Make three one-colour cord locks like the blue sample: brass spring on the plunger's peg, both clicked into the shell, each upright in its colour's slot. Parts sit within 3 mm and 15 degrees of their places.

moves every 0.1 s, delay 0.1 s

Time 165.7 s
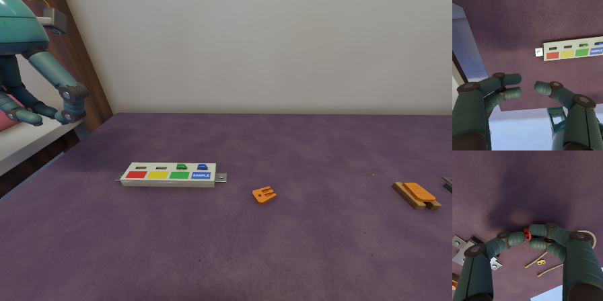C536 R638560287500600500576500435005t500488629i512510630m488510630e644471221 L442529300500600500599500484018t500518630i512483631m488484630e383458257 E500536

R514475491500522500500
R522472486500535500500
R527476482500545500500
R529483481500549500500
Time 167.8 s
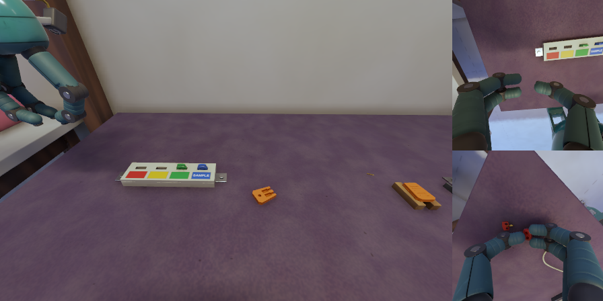C536 R671560265500600500425500434005t500488629i512510630m488510630e644456212 L442529300500600500599500484018t500518630i512483631m488483630e383458257 E500536

R502506498
hold
hold
hold
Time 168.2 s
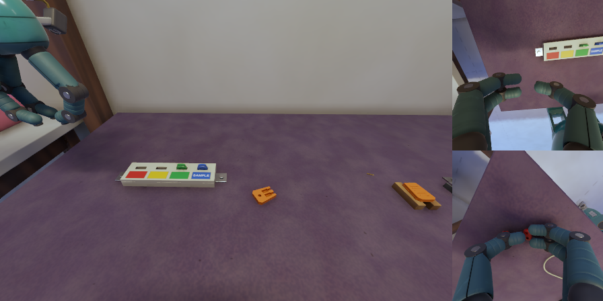C536 R673562263500600500425500434005t500488629i512509630m488510630e644458212 L442529301500600500599500484018t500518630i512483631m488484630e383458257 E500536

Rt500501500
Rt500500499i500499500m500500501
Rt500498500i500502500m500502500
Rt500497500i500503500m500503500
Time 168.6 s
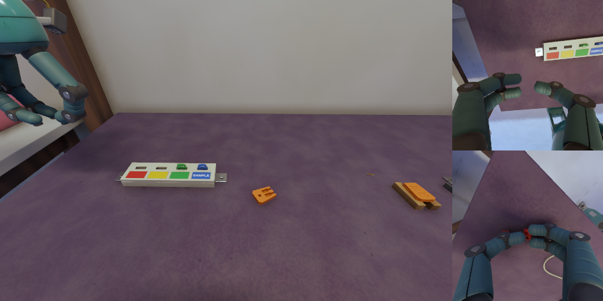C536 R673562263500600500425500434005t500488629i512509630m488510630e644458212 L442529300500600500599500484018t500518630i512483631m488484630e383458257 E500536

Rt500496500i500505500m500505500
Rt500494500i500508500m500508500
hold
hold
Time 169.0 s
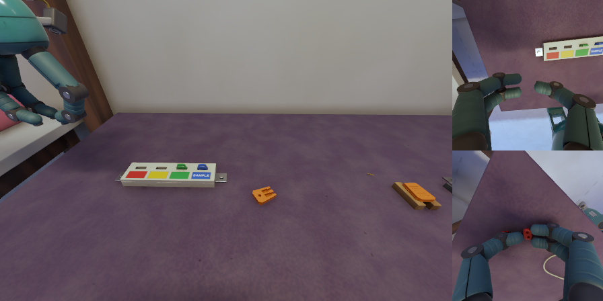C536 R673562263500600500425500434013t500484629i512514630m488514631e644458212 L442529300500600500599500484018t500518630i512483631m488483630e383458257 E500536

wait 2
Ri500501501
hold
R500499500
R500497500
R501495502500510499500
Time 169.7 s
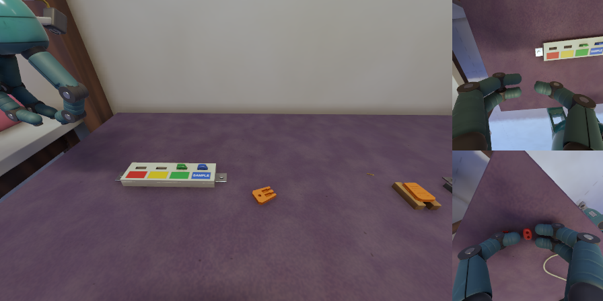C536 R673562263500600500425500434022t500480629i512519631m488519631e644458212 L442529301500600500599500484018t500518630i512483631m488483630e383458257 E500536

R504496504500530500500
R507498506499544500500
R508500507499548500500
R507501506500549500500
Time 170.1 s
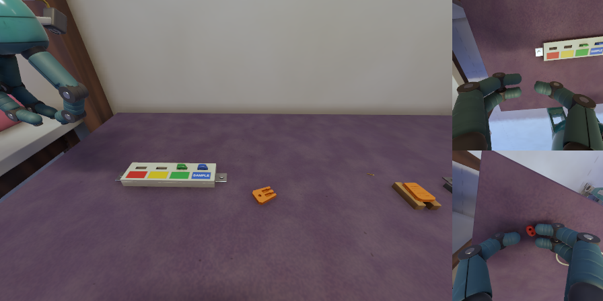C536 R675560265500600500406500467022t500480629i512519631m488519631e644458212 L442529300500600500599500484018t500518630i512483631m488483630e383458257 E500536

R507500506500549500500
R507501507499549500500
R507501507499549500500
R507502506500549500500
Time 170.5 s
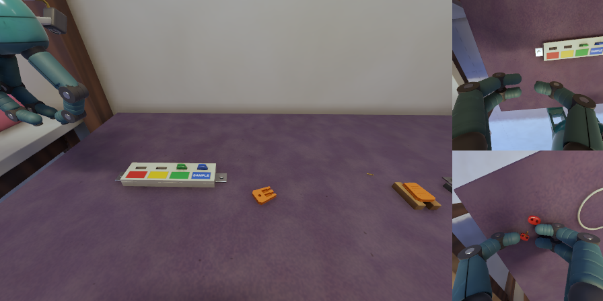C536 R678560268500600500407500538022t500480629i512519631m488519631e645462214 L442529300500600500599500484018t500518630i512483631m488483630e383458257 E500536

R507503506500549500500
R506504505500538500500
R503505503500519500500
R501504501
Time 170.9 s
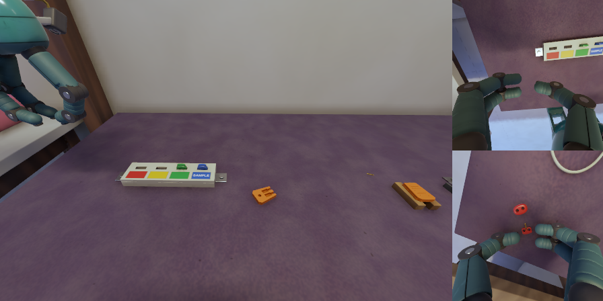C536 R680561270500600500450500587022t500480629i512519631m488519631e644466216 L442529301500600500599500484018t500518630i512483631m488483630e383458257 E500536

hold
R499501500500500500500
hold
hold
R500501499500501500500t500505500i500495500m500495500
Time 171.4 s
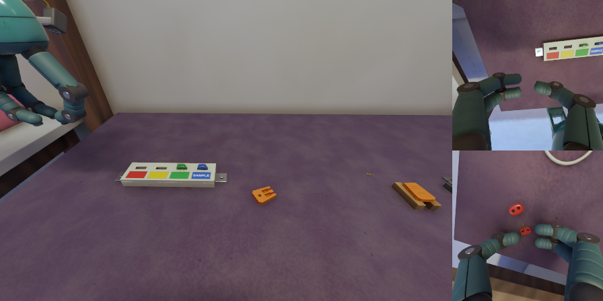C536 R681562270500600500455500589021t500480629i512519631m488519630e644467217 L442529301500600500599500484018t500518630i512483631m488483630e383458257 E500536

R501501498500503500500
R501501498500503500500i500495500
Rt500503500i500495500m500495500
Ri500495500
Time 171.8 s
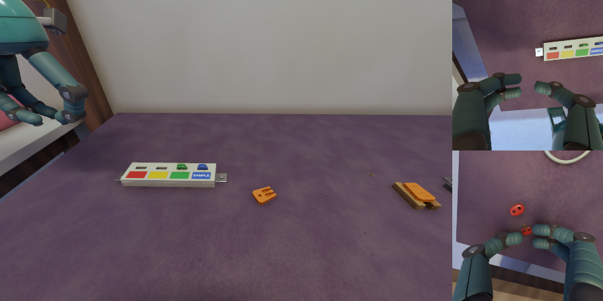C536 R681562270500600500458500591012t500485629i512514630m488514630e645467217 L442529300500600500599500484018t500518630i512483631m488483630e383458257 E500536

Rt500502500m500496500
Rt500499500i500499500m500501500
R501501500t500501498i500498498m500500499
hold
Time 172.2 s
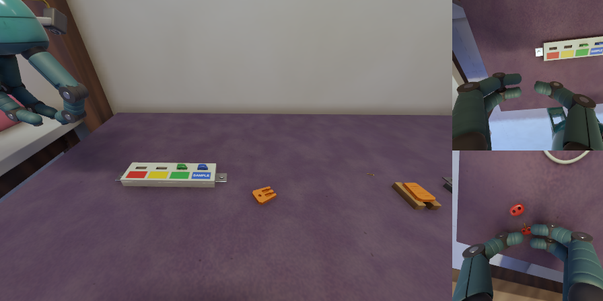C536 R681562270500600500458500591009t500485629i512512631m488511630e645467217 L442529300500600500599500484018t500518630i512483631m488483630e383458257 E500536

R500500500t500503499i500497499m500498500
Rm500498500
hold
Rt500503499
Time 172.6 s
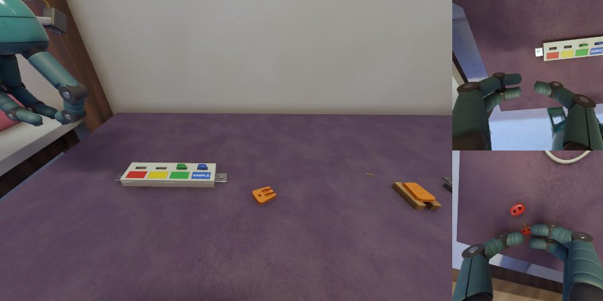C536 R681562270500600500458500591009t500486629i512512631m488510630e644467217 L442529300500600500599500484018t500518630i512483631m488483630e383458257 E500536

Ri500496499m500499500
hold
R499500500500497501500
R497499500502490503500
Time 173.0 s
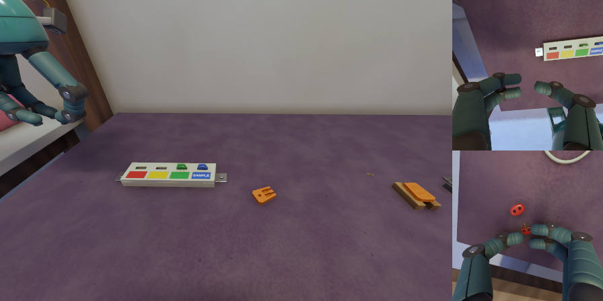C536 R681562270500600500457500590008t500486629i512512631m488509630e644467216 L442529301500600500599500484018t500518630i512483631m488484630e383458257 E500536

R495499499502486503500
R494498496501485502500
R494498496501488500500t500504499i500495498m500499500
R497499498
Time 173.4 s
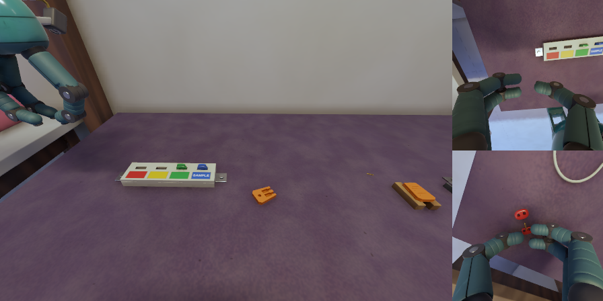C536 R678562269496600501440496580008t500486629i512512631m488509630e645466215 L442529301500600500599500484018t500518630i512483631m488483630e383458257 E500536

R499500500500499500500
hold
R500500500
hold
R500500499500498500500
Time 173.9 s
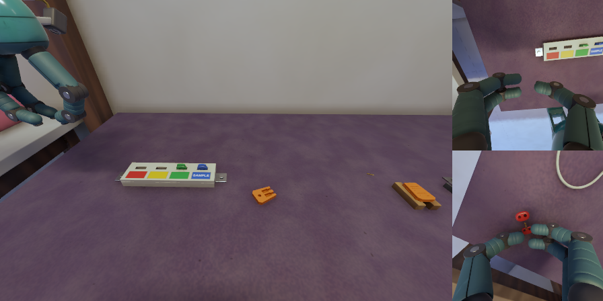C536 R678562269496600502438496579007t500486630i512513632m488508629e645465215 L442529300500600500599500484018t500518630i512483631m488484630e383458257 E500536

R499500499500496500500
R499500499500496500500
R498500499i500494497
R498500498
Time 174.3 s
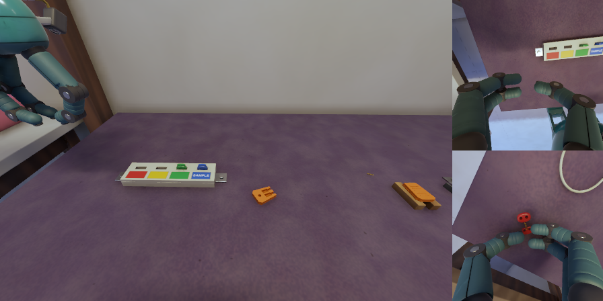C536 R678562268496600502435496576007t500486630i512513632m488508629e645464215 L442529300500600500599500484018t500518630i512483631m488483630e383458257 E500536

R498500497
R498500496
R498500496
R498501497
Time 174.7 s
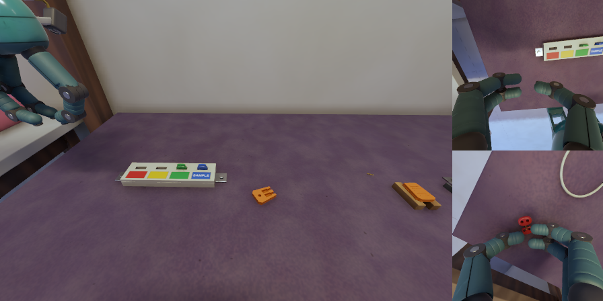C536 R677562267496600501435496576007t500486630i512513632m488508629e645463214 L442529300500600500599500484018t500518630i512483631m488483630e383458257 E500536

R498501498
R498500498
R498500498
R498500497
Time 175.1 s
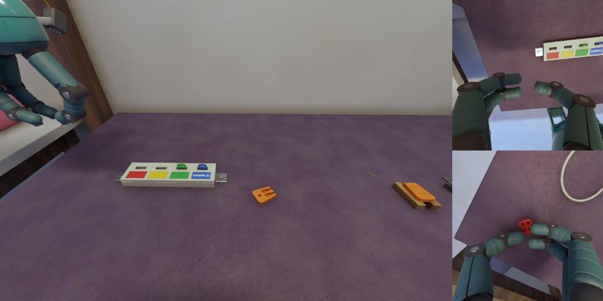C536 R676562266496600502435496576007t500486630i512513632m488508629e645462213 L442529300500600500599500484018t500518630i512483631m488483630e383458257 E500536

R498500497
R498500498
R498500498
R498501498
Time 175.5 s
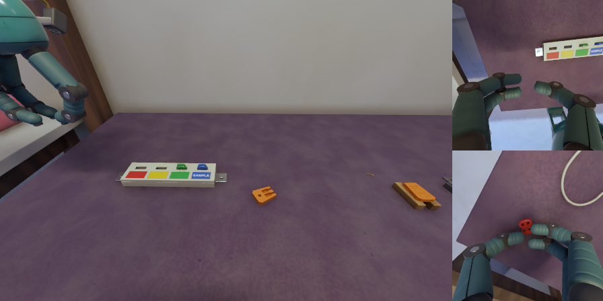C536 R675562265496600502435496576007t500486630i512513632m488508629e644460213 L442529301500600500599500484018t500518630i512483631m488483630e383458257 E500536

R498501497
R498500498
hold
hold
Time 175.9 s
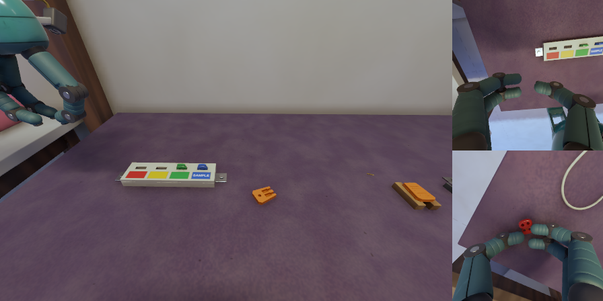C536 R674562264496600501435496576007t500486630i512513632m488508629e644459213 L442529300500600500599500484018t500518630i512483631m488483630e383458257 E500536

hold
R500500500500495500500
R499500500500490500500
R498500500500492500500
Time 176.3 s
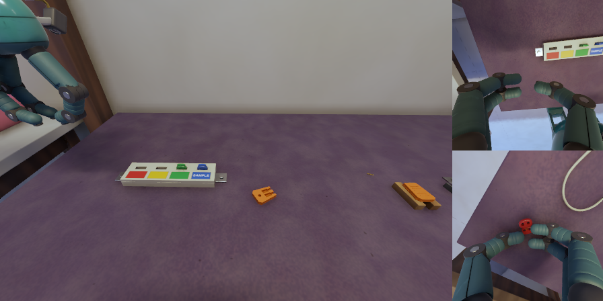C536 R674562264496600501431496572007t500486630i512513632m488508629e644459213 L442529300500600500599500484018t500518630i512483631m488483630e383458257 E500536

R498500498
R498500497
R498500497
R498499498
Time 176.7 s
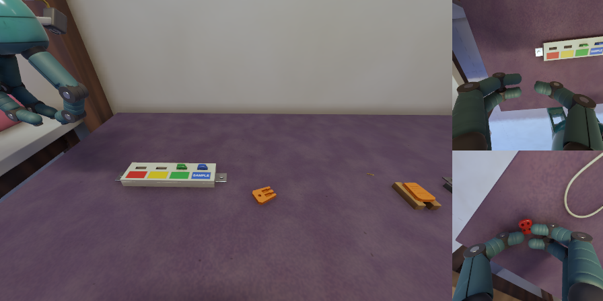C536 R673562263496600501428496569007t500486630i512513632m488508629e644459212 L442529300500600500599500484018t500518630i512483631m488483630e383458257 E500536

R498499498
R498500497
R498500497
R499500497
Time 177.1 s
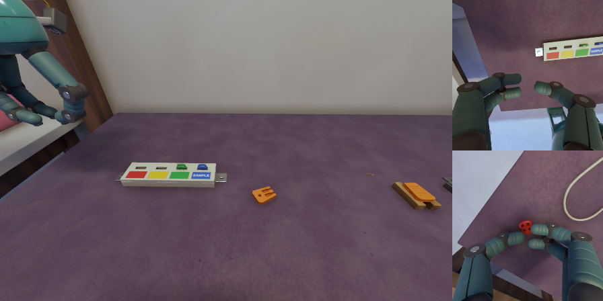C536 R672562262496600501428496569007t500486630i512513632m488508629e644457212 L442529300500600500599500484018t500518630i512483631m488483630e383458257 E500536

R499500498
R498500498
R498500498
R499500498
